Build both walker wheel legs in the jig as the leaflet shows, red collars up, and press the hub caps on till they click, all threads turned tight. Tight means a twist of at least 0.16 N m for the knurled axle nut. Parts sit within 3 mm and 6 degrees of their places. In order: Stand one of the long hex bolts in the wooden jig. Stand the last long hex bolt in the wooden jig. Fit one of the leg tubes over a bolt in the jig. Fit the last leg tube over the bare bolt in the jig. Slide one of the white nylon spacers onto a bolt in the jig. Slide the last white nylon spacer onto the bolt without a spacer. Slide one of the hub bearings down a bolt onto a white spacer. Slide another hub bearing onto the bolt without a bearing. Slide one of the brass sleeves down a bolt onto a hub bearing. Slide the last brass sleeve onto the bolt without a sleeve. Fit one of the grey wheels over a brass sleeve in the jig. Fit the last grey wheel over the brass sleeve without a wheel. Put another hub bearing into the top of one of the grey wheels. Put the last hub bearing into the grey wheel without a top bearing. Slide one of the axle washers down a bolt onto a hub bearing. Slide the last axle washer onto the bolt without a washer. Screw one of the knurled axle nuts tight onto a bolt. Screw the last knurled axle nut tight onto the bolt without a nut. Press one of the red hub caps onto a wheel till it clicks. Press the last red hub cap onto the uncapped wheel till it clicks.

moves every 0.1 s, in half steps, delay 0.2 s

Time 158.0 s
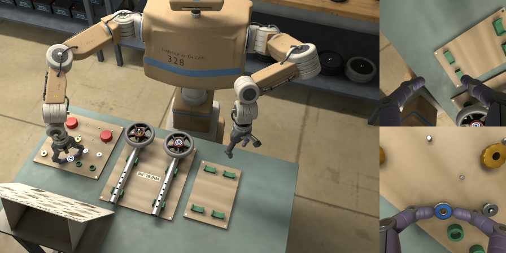C554 R381835455500600500588500547025t500480630i500521631e387739503 L549793440500600500426500432057t500537646i500464647e594705467

Rt500500498i500497498
R503492501t500502498i500495497
R503472503t500502498
R508448504t500503499i500495498
R524438509i500494498
R547438514t500504499i500493498
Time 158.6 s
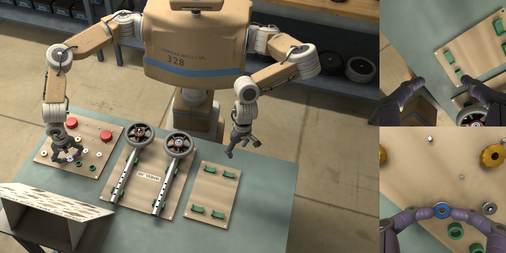C554 R381833455500600500588500547022t500480629i500518630e386737503 L549793440500600500426500432057t500537646i500464647e594705467

R573444517t500505498
R589452521t500506498i500492497
R601454523t500506497e514466491
R603454524i500491496e519460487
R601456525e527462480
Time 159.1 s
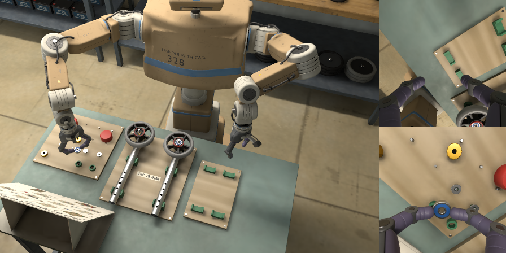C554 R394819457500600499588501547022t500480630i500518630e384730507 L549793440500600500426500432057t500537646i500464647e594705467

R604456526e534460476
R603460524e539462472
R605462524e547460469
R608472525e556464464
R606482526e559472463
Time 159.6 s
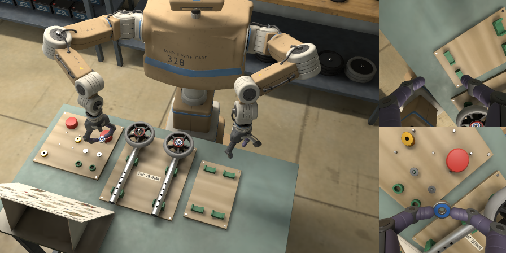C554 R420809463499600499588501547021t500480630i500518630e390719503 L549793440500600500426500432057t500537646i500464647e593705467

R606490526e562490458
R604496526e564498457
R588500523
R563500517
R533500510
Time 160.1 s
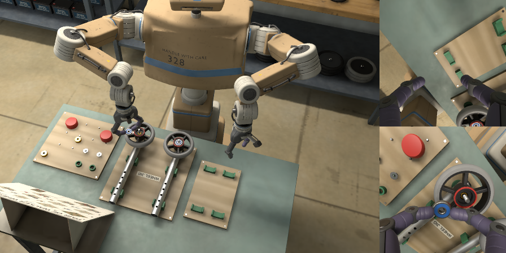C554 R447805469499600500589501547021t500480630i500518630e405713494 L549793440500600500426500432057t500537646i500464647e593705467

R512498504
hold
hold
hold
hold
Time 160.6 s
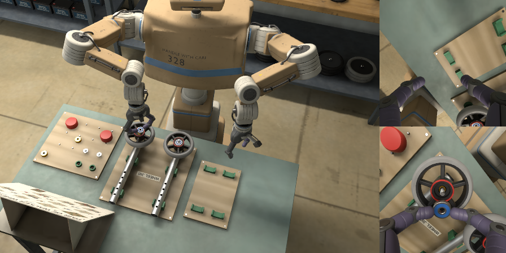C554 R456805471500600500589500547021t500480630i500518630e411713491 L549793440500600500426500432057t500537646i500464647e594705467

R497498503
hold
R496498501
hold
hold
R501498504
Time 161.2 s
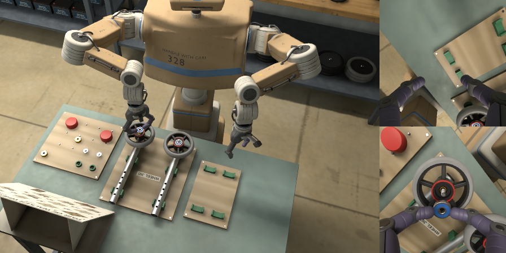C554 R455805471500600500588500547021t500480630i500518630e410713491 L549793440500600500426500432057t500537646i500464647e594705467

R498500511
R494506525
R491510528
R494514521
R497514509
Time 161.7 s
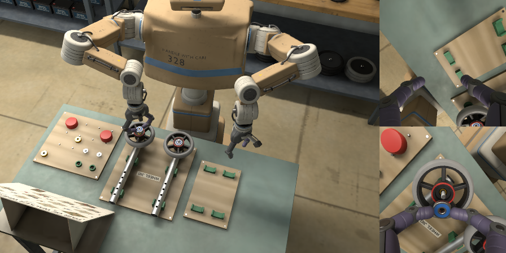C554 R454806473500600500588500547021t500480630i500518630e409714491 L549793440500600500426500432057t500537646i500464647e594705467

R499516504
R501518502
R501522502
R501520502
hold
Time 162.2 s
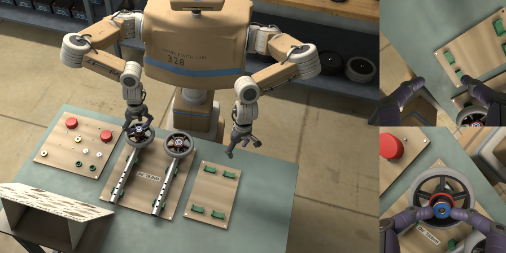C554 R453810475500600500588500547021t500480630i500518630e408717491 L549793440500600500426500432057t500537646i500464647e594705467

hold
R499496504
hold
hold
R501498502t500503499i500495498
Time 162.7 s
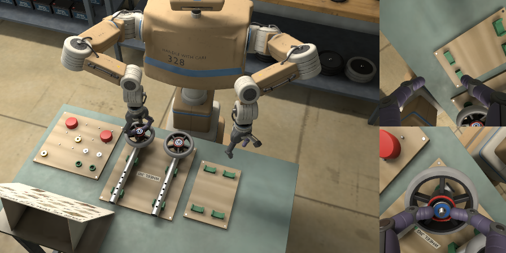C554 R454813475500600500588500547021t500480630i500518630e408719490 L549793440500600500426500432057t500537646i500464647e594705467

Rt500501500i500499500
Rt500498500i500502500
Rt500495500i500505500
Rt500494500i500507500
Rt500496500
Rt500499500i500503500
hold
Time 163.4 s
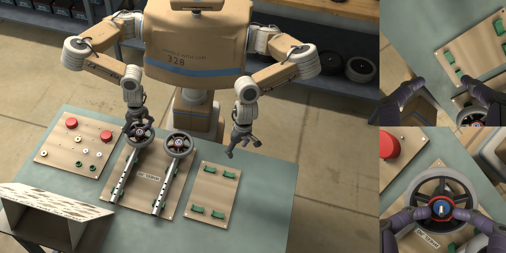C554 R454813475500600500588500547031t500475630i500522631e408719490 L549793440500600500426500432057t500537646i500464647e594705467

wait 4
R496468501t500501500i500499500
R487442498
R453448484e467464534
R417478473
R395502464
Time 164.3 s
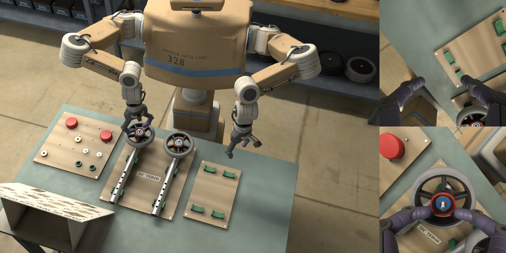C554 R452808475500600500589500547032t500475630i500524631e407715492 L549793440500600500426500432057t500537646i500464647e594705467

R395516464
R400536466
R408554470
R417570473
R425576477
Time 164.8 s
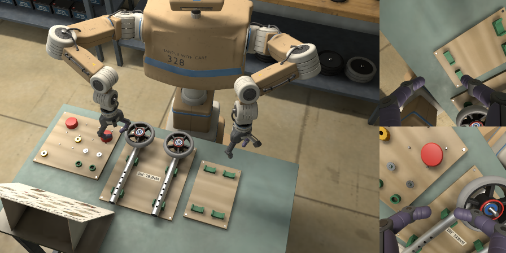C554 R429809466501600500588499547031t500476630i500523631e394717501 L549793440500600500426500432057t500537646i500464647e594705467

R441564482
R458548487
R478526492
R494508500
hold
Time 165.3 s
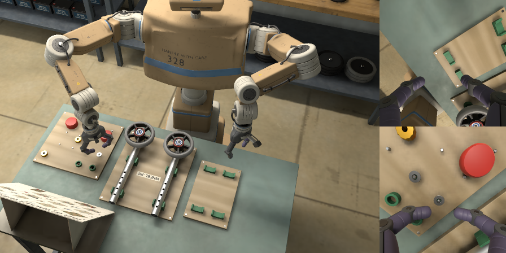C554 R411826460501600501588499547031t500476630i500523631e389728501 L549793440500600500426500432057t500537646i500464647e594705467

hold
hold
hold
R504496501
hold
hold
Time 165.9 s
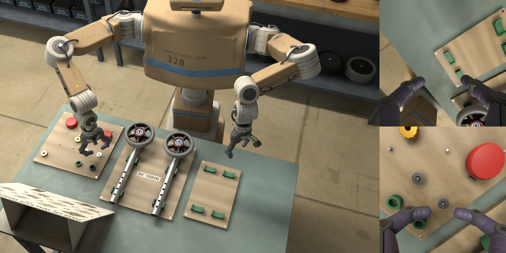C554 R410827460500600500588500547031t500476630i500523631e389729502 L549793440500600500426500432057t500537646i500464647e594705467

hold
R503512501
R503528501
R503532503
R503524503
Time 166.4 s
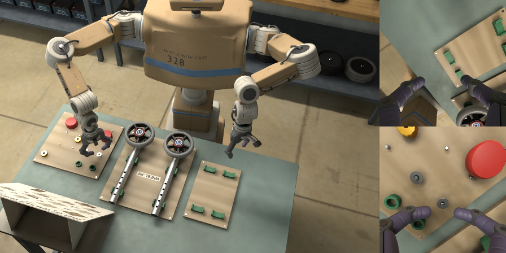C554 R411829459500600500588500547031t500476630i500523631e389729501 L549793440500600500426500432057t500537646i500464647e594705467

R501512504
R501502502
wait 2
Rt500505500i500495500
hold
Ri500495500
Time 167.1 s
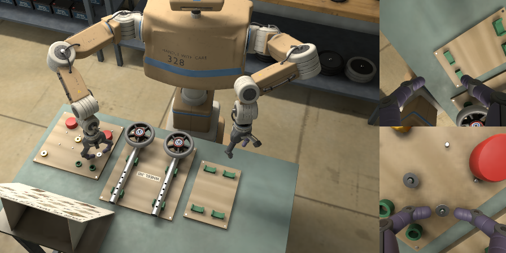C554 R411834460500600500588500547031t500476630i500523631e390733500 L549793440500600500426500432057t500537646i500464647e594705467

Rt500503500i500495500
Ri500495500
Rt500503500i500495500
Rt500503500i500495500
Rt500504500i500495500
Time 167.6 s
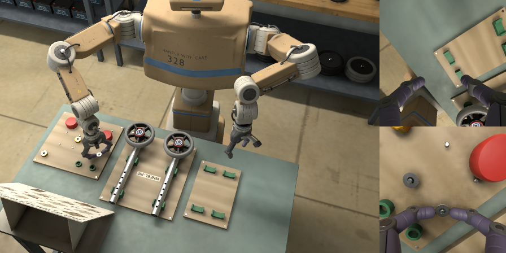C554 R411834460500600500588500547019t500481630i500517631e390733500 L549793440500600500426500432057t500537646i500464647e594705467

Rt500500499i500498499
Rt500502497i500495496
R501494502
R501472502t500504498i500494497
R505448503
R520432502
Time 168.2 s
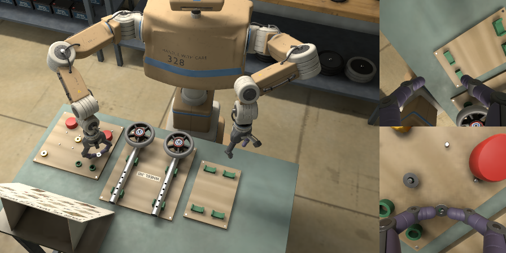C554 R411833460500600500588500547015t500482630i500514630e390733500 L549793440500600500426500432057t500537646i500464647e594705467

R537430502
R559428501
R578428501
R591434501e549458471
R598442503
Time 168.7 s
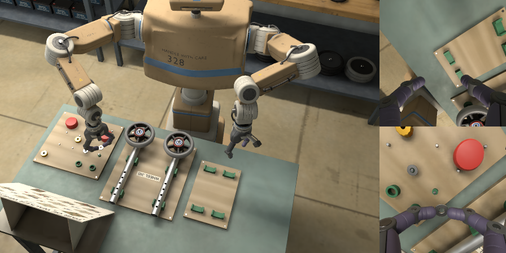C554 R417818459500600499589500546015t500482630i500514631e391724501 L549793440500600500426500432057t500537646i500464647e594705467

R604458503
R608474502
R608488502
R610496501e583496459
R610498501e592486467
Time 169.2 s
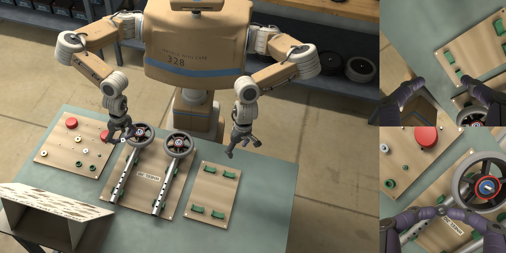C554 R442806459500600500589501546015t500482630i500514631e405717493 L549793440500600500426500432057t500537646i500464647e593705467

R608498502e594488472
R611498503
R611498503
R608500502
R604500501
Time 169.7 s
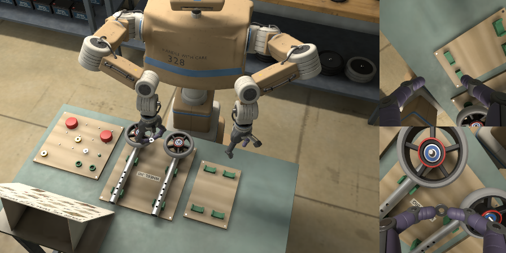C554 R470806459499600500589500546015t500482630i500514631e428714484 L549793440500600500426500432057t500537646i500464647e594705467

R585500503
R563498504
R535498503
hold
hold
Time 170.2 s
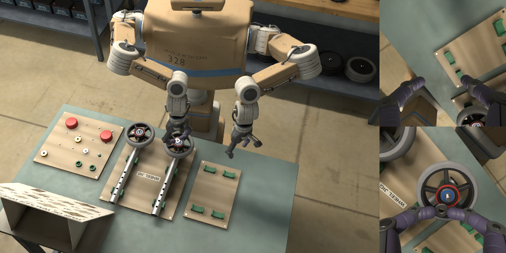C554 R494806459499600500589500546015t500482630i500514631e450717483 L549793440500600500426500432057t500537646i500464647e593705467

hold
hold
hold
R497496503
R493498504
hold
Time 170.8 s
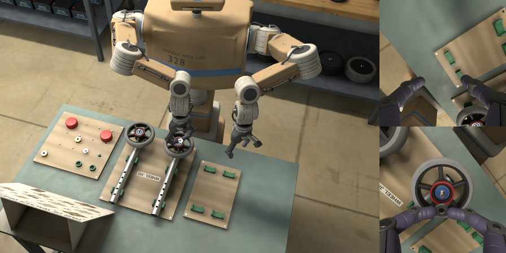C554 R496806459500600500588500547015t500482630i500514631e451718483 L549793440500600500426500432057t500537646i500464647e594705467

hold
hold
R494502515
R491508524
R491510522
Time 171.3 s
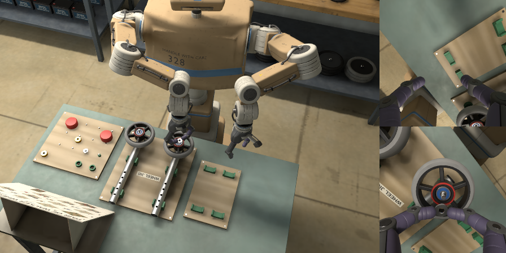C554 R495806459500600500588500547015t500482630i500514631e450717483 L549793440500600500426500432057t500537646i500464647e594705467

R496510512
R497512505
R499514503
R499516503
R499516503
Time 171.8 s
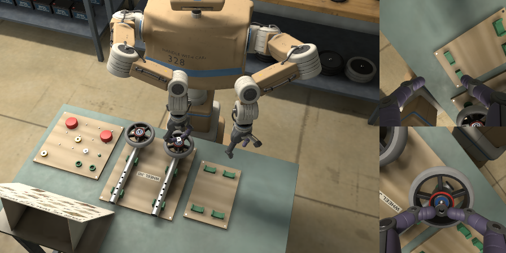C554 R494810462500600500589500547015t500482630i500514631e448719482 L549793440500600500426500432057t500537646i500464647e594705467

R497510503
R497502503
hold
hold
R499498503500498500500t500502499i500497499
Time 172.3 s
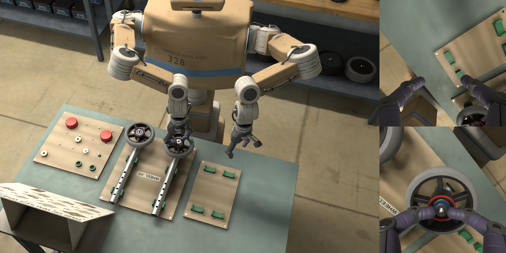C554 R494813462500600500588500547015t500482630i500514631e448722481 L549793440500600500426500432057t500537646i500464647e594705467

Rt500501500i500499500
R499498503500498500500t500498500i500502500
R499492503500498500500t500495500i500505500
R495466504t500491500i500510500e498474507
R482442504t500495500
R444452504
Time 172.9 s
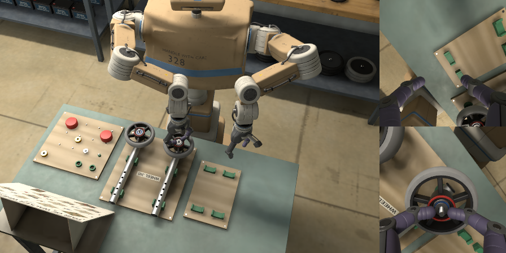C554 R494813462500600500588500548018t500481630i500515631e448721482 L549793440500600500426500432057t500537646i500464647e594705467

R406476504
R384494505
R381498504
R381500504e405494524
R381502504
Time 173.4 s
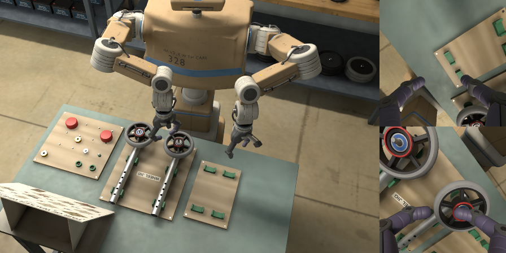C554 R478805463500600500588500548032t500476630i500524631e432714484 L549793440500600500426500432057t500537646i500464647e593705467

R382502506501502502500
R382502506
R384504505
R386510505
R387522504e438512542
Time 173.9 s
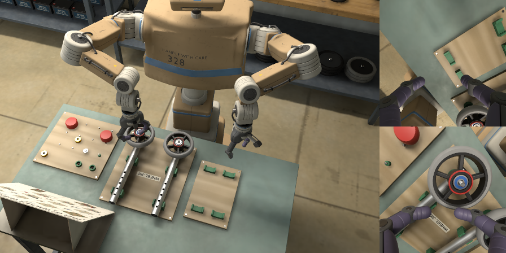C554 R447805463500600500588500547032t500476630i500524631e407714492 L549793440500600500426500432057t500537646i500464647e594705467

R389534504
R394546504
R398554505
R400556504498502501500
R406554502e468546524
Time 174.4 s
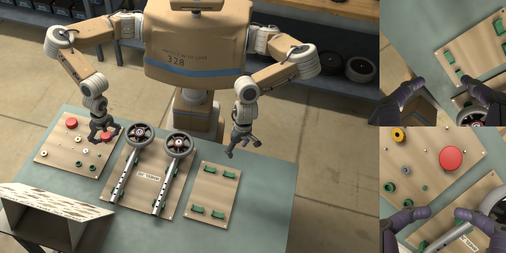C554 R419813464500600500588500548032t500476630i500524631e390719503 L549793440500600500426500432057t500537646i500464647e594705467

R421544503e478544516
R442534503e483542512
R470516504499500503500e493524504
Re501510497
hold
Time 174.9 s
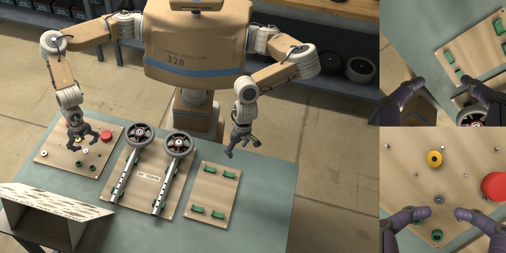C554 R396826464501600500588499547032t500476630i500524631e382730510 L549793440500600500426500432057t500537646i500464647e594705467

hold
hold
hold
R504496501
R506496500
hold
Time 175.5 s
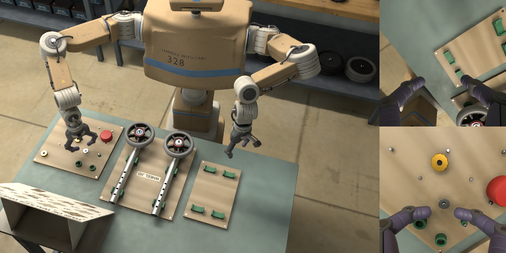C554 R395827464500600500588500547032t500476630i500524631e382731510 L549793440500600500426500432057t500537646i500464647e594705467

hold
hold
R503512503
R503528503
R503532503
R503524501
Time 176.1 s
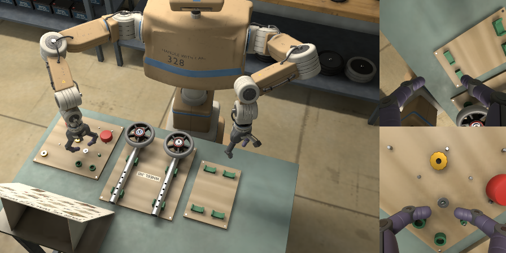C554 R396828464500600500588500547032t500476630i500524631e382731510 L549793440500600500426500432057t500537646i500464647e594705467

R503512501
hold
hold
hold
Rt500506500i500495500
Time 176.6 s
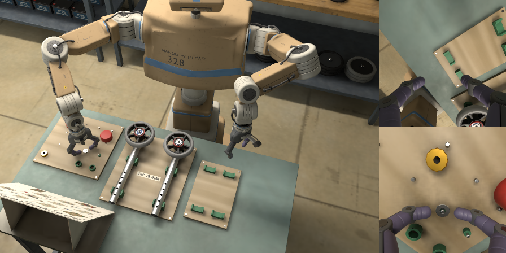C554 R396834464500600500588500547032t500476630i500524631e382735508 L549793440500600500426500432057t500537646i500464647e594705467

hold
Ri500495500
Rt500503500i500495500
Ri500495500
Rt500502500i500495500
Rt500503500i500495500
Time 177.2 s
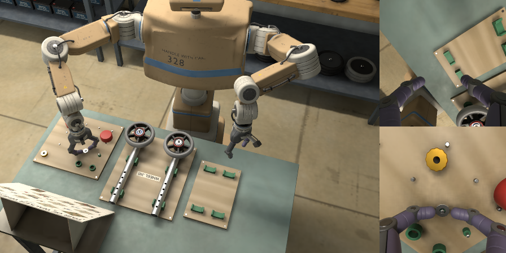C554 R396834464500600500588500547021t500482630i500519631e382735508 L549793440500600500426500432057t500537646i500464647e594705467

Rt500504500i500495500
Rt500500499i500497499
Rt500502497i500494496
R501494504
R501474504t500504498i500494497
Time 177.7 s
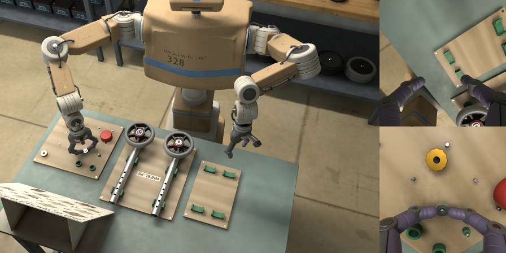C554 R396833464500600500588500547015t500483631i500514632e382735508 L549793440500600500426500432057t500537646i500464647e594705467

R505452503
R518438502
R538436506
R562438509
R582444512
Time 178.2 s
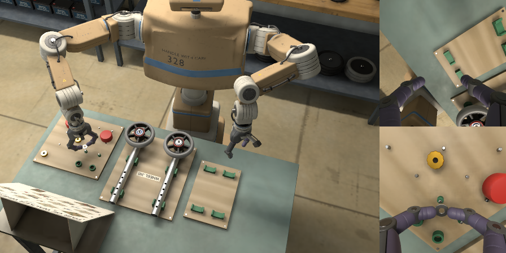C554 R398824464500600499588501547015t500483630i500514631e382731510 L549793440500600500426500432057t500537646i500464647e594705467

R593446513e530466471
R595446512e540452468
R595452512e544454466
R598460515e547466463
R600472515e548478461
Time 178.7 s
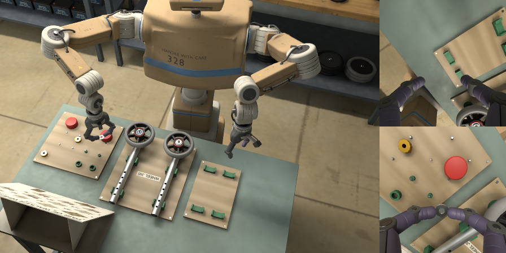C554 R419811467499600499588501547015t500483630i500514631e387722506 L549793440500600500426500432057t500537646i500464647e593705467

R602482514
R604492515501500497500
R602498514
R582500512
R560500509
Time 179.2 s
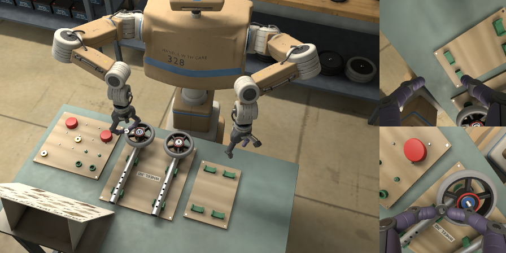C554 R444806470499600500588501547015t500483630i500514631e400716496 L549793440500600500426500432057t500537646i500464647e593705467

R532498508
hold
hold
hold
hold
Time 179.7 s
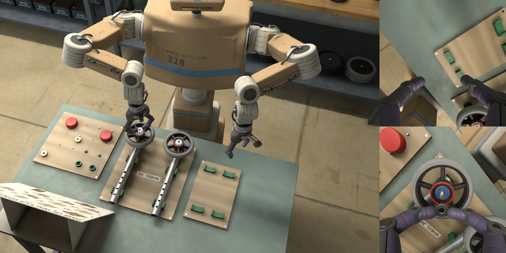C554 R455806472500600500588500547015t500483630i500514631e410716490 L549793440500600500426500432057t500537646i500464647e594705467

hold
R498498501
R496498501
hold
hold
hold
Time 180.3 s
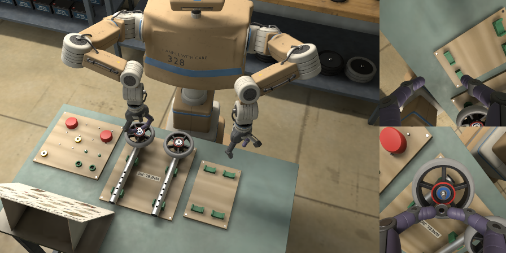C554 R455806472500600500588500547015t500483630i500514631e409716490 L549793440500600500426500432057t500537646i500464647e594705467

R497504516
R494508527
R495510523
R498512511
R499514504
R499514503
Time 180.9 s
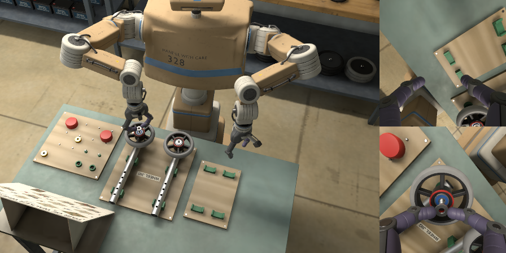C554 R454808475500600500588500547015t500483630i500514631e407717491 L549793440500600500426500432057t500537646i500464647e594705467

R499516503
R501516504e503508495
R501512504e505504496
R501502502
hold
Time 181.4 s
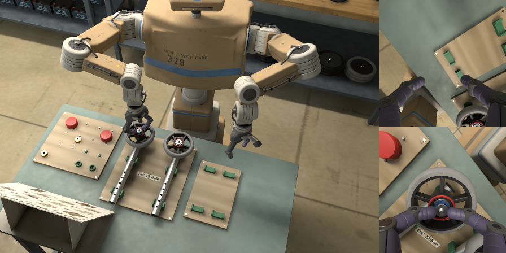C554 R453813475500600500588500547015t500483630i500514631e408720490 L549793440500600500426500432057t500537646i500464647e594705467

hold
Rt500503499i500495498
R501498502500498500500t500501499i500498499
R501498502500496500500t500499500i500501500
R499492503t500497500i500504500
R494466502t500494500i500506500
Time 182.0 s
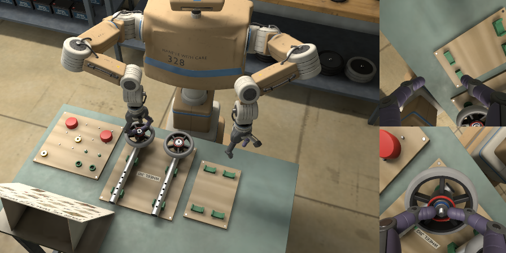C554 R454813475500600500588500548015t500483630i500514631e408720490 L549793440500600500426500432057t500537646i500464647e594705467

R484442501t500491501i500512500
R448454496e466460537
R410480490t500496500e443474549
R385500486e432494555
R381508485t500500499e433514552
